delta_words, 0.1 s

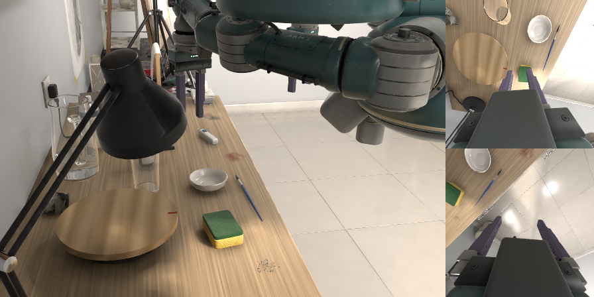R 195 313 1092, 0 100 0, 58 0 81, 80. L -67 329 913, -1 100 0, 87 1 50, 30. Camera 580, 0 41 91, 100 0 0

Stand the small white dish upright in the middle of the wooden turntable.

R left 4 down 17 away 2 L right 13 down 14 away 13 cw 7 tipleft 2
